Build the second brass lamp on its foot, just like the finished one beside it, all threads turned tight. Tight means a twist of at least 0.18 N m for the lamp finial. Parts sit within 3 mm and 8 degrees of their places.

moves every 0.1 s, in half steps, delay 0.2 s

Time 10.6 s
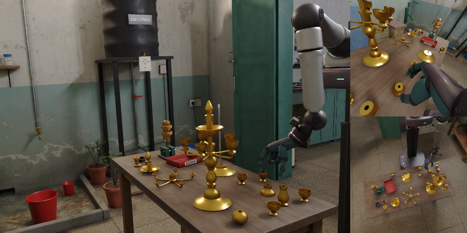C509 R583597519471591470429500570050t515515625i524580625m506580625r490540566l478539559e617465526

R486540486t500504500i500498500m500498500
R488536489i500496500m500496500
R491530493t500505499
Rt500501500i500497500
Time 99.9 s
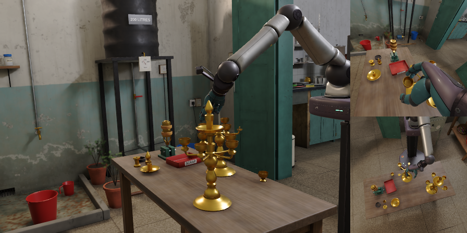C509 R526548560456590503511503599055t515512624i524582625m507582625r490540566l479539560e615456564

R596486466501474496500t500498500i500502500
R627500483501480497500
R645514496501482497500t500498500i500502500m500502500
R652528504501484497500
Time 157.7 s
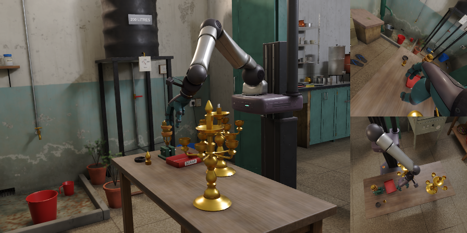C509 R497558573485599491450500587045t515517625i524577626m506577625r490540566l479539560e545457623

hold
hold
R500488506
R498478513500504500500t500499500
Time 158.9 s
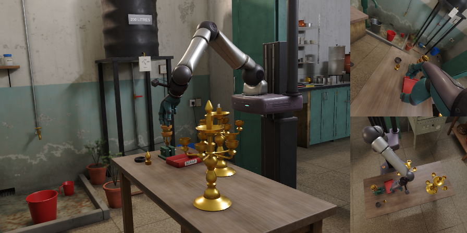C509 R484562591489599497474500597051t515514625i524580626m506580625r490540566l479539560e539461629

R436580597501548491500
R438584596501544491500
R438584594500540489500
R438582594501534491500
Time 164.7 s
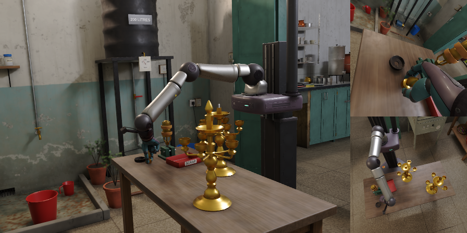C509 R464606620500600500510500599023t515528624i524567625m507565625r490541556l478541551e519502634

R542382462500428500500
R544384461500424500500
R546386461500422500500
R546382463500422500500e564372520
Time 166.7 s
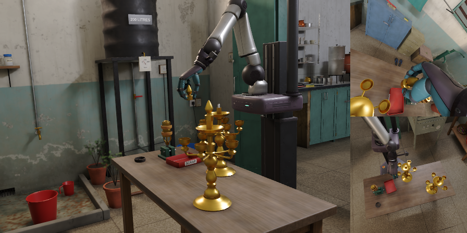C509 R524531589500600500406500466023t516528624i524566625m507565625r490543556l478542551e587427660

R608508462499448498500
R581512471499462498500
R557514480499474498500
R535510490499484498500
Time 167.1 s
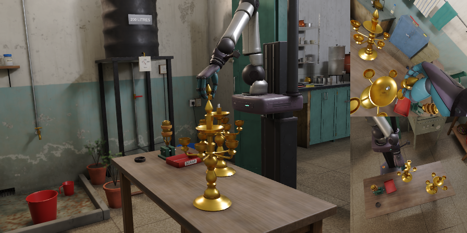C509 R540532583500600500418500442023t516528624i524566625m507565625r490543556l478542551e600426659

R518506496
hold
hold
hold
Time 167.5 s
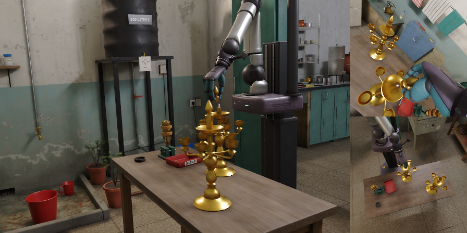C509 R543533582501600500422501438023t516528624i524566625m507565625r490543556l478542551e600426659

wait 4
R499498503
hold
hold
R506502498499500503500
R513504495498500505500
R517508494
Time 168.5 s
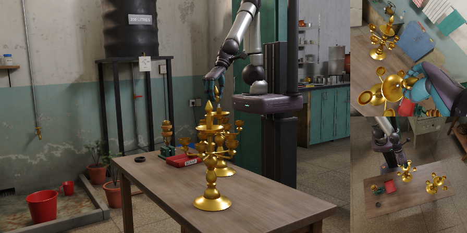C509 R543533582501600500422501438023t516528624i524566625m507565625r490543556l478542551e600426659

R515510495498500505500
hold
R506504500
hold
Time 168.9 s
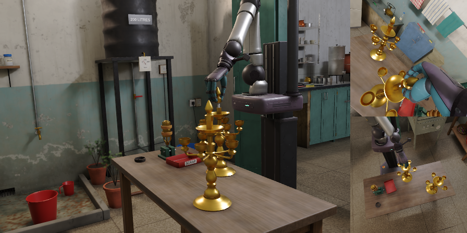C509 R545535580498600499422498438023t516528624i524566625m507565625r490543556l478542551e599426659

hold
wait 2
R501500502
R501502502
R501506502
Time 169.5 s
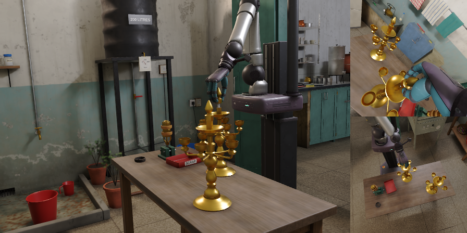C509 R546535580498600499422498438023t516528624i524566625m507565625r490543556l478542551e599426659

R501508502
R501510502
R501512502
R501512504
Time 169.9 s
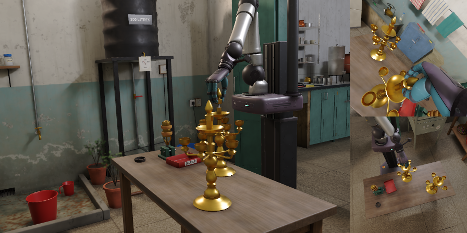C509 R546536580498600499422498438023t516528624i524566625m507565625r490543556l478542551e596426659

R501514504
R501510502
hold
R501502502
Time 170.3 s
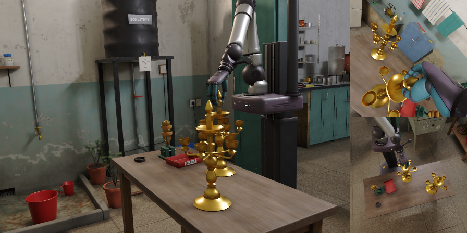C509 R546538580498600499422498438023t516528624i524566625m507565625r490543556l478542551e593426659

hold
hold
hold
R499500503500518500500
R501500504500540500500
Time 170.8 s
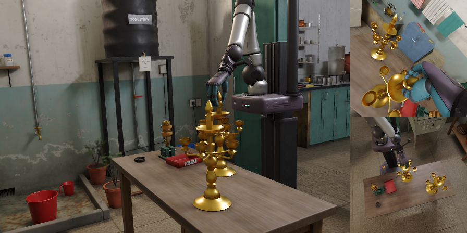C509 R546539580498600499422498438023t516528624i524566625m507565625r490543556l478542551e592426659

R501500504499580498500
R501500504500614500500
R501500504500640500500
R503500503501652502500
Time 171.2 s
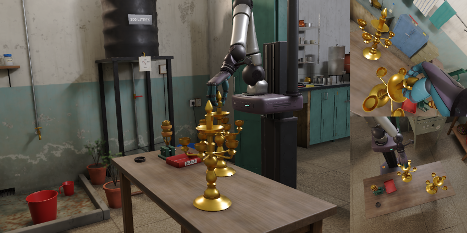C509 R546539580499600499403499474023t516528624i524566625m507565625r490543556l478542551e586427656

R503500503501656502500
R503500503503658501500
R503500503503658501500
R503500503504660499500
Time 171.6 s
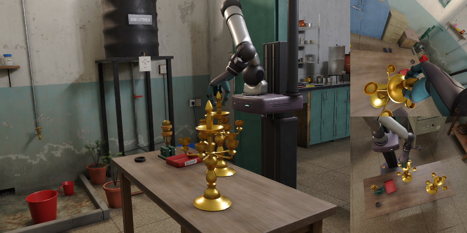C509 R546539580499600500410499544023t515527624i524565625m507564625r490543556l478542551e570434641

R503500503504660499500
R503500501504652499500
R503500501502612499500
R503500503502566499500
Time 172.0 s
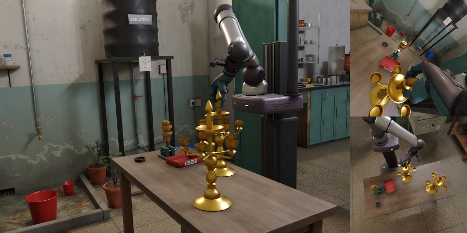C509 R546539580499600502472498596023t515527624i524565625m507564625r490543556l478542551e561443629

hold
hold
hold
hold
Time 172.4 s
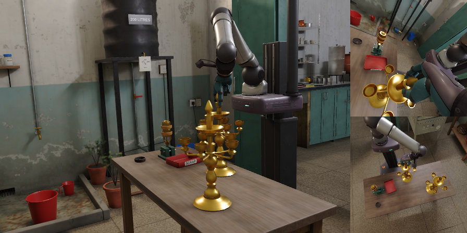C509 R546539580500600503501497600023t515527624i524565625m507564625r490543556l478542551e558445627

R501498504500500500500
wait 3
Rt502512498i499494499
Rt501505499i499498499m500498499
Rt500499500i500501500m500501500
Rt500498500i500503500m500503500
Rt500497500i500504500m500504500
R501500502
hold
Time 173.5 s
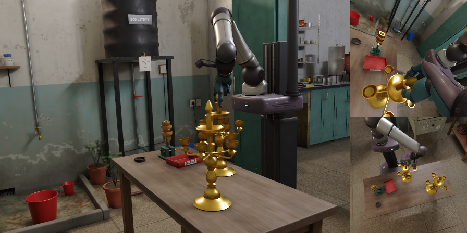C509 R547539580500600503501497600029t515523624i524568625m507567625r490543556l478542551e558445627

Rt500500499i500501500m500503500r500498502l500499502
Rt500501500i500501500r500499504l500499503
Rt500500501i500501500r500497505l501498506
Rr500499506l500499504
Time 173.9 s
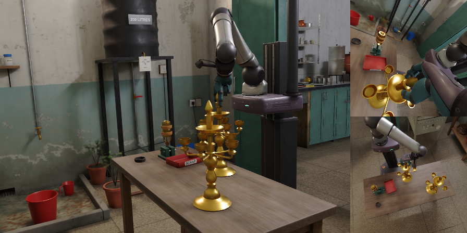C509 R546539580500600503501497600032t515523624i524570625m507570625r490541558l478541552e558445627

Rt500499500l500500502
Rr500501503l500500502
Rr500500502
Rr500500502
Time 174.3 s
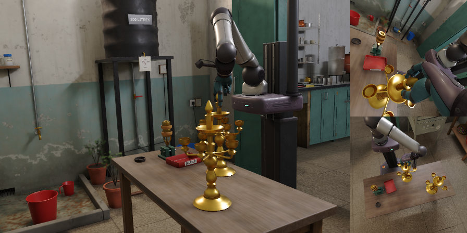C509 R546539580500600503501497600034t515522624i524571625m507571625r490540565l478540558e558445627

Rl501500501
hold
Rl500500501
R503498503l500499501
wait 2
R501500504499496498500
R501500504499486498500
R501500504497446499500
R501500504498400501500
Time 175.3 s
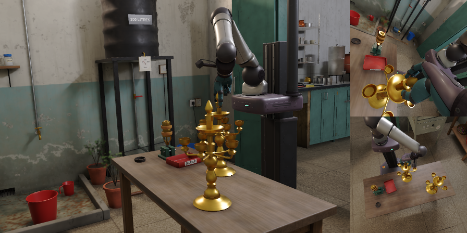C509 R547539580501600503499497600034t515522624i524571625m507571625r490540566l478539559e558445627

R501498504498364501500
R499496504498346501500
R499496503498340501500
R499496503498336501500
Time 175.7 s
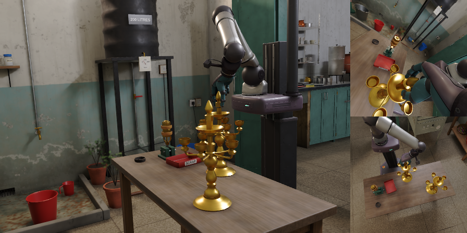C509 R546539580500600501453499588034t515522624i524571625m507571625r490540566l478539559e563440632

R501496502498336501500
R501498504500336500500t500505500i500496500m500495500
R502498506500344500500
R502498506500352500500i500496500m500495500
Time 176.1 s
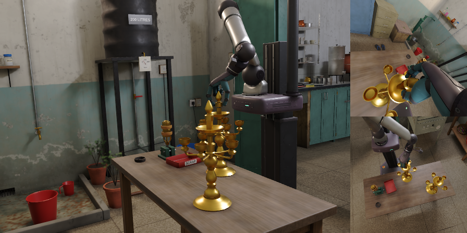C509 R546539580500600499402500521034t515522624i524571625m507571625r490540566l478539559e574431648

R501498504499386503500t500501500i500501500m499500500
R501498502499432503500t500506499i499498500m499498499r500500499l500500499
R500498500498474501500t501511497i499495499m500496498r500500497l501500497
R501498502498500501500
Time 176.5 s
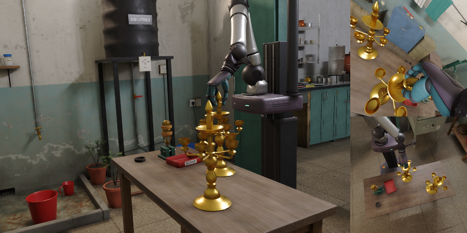C509 R546539580500600500415500447026t515527624i524568625m506566625r490540566l478539559e588427659

R501498502497534499500t500508498i500494499m500495499r500500497l501501497
R501498502500576500500t500510498r500500497
R500498500500614500500t500508499l500500498
R500498500500640500500t502510498m500495498r500500497l500500498
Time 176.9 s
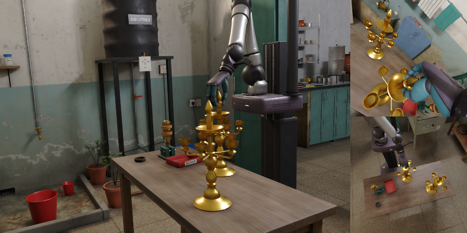C509 R546539580500600500413500451024t515528624i524567625m506566625r490540562l479540556e587427658

R501498502501654502500t503512497i499494498m500494498l500501498
R501498502501660502500t504513496r500501497l500501498
R503498501503662501500l500501498
R503498503503662501500r500501498
